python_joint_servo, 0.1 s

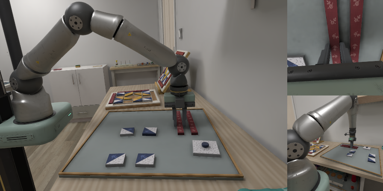R joints 27 52 26 78 -25 55 -75, 650 -115 27, 0 0 -100, 99 -16 0, 23. Torso joints 471. Base. Camera 502 -781 337, 2 96 -27, 100 -4 -7
arm.servo_j([0.464, 0.911, 0.459, 1.367, -0.441, 0.964, -1.313])
arm.gripper.move(0.023)
torso.move(0.471)
base.move(0.000, 0.000, 0.000)

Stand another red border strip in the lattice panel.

arm.servo_j([0.451, 0.892, 0.465, 1.366, -0.433, 0.984, -1.303])
arm.gripper.move(0.020)
